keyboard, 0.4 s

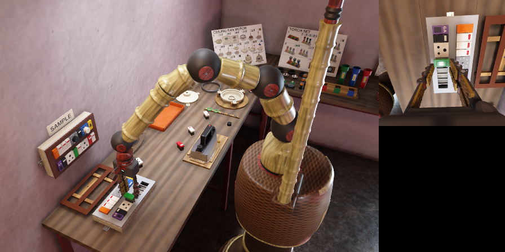R -251 1028 896, 0 100 0, -90 -1 43, 43. Base. Camera 1122, 0 61 80, 100 0 0

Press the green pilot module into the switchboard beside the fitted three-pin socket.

> d1 f1 w1 x10
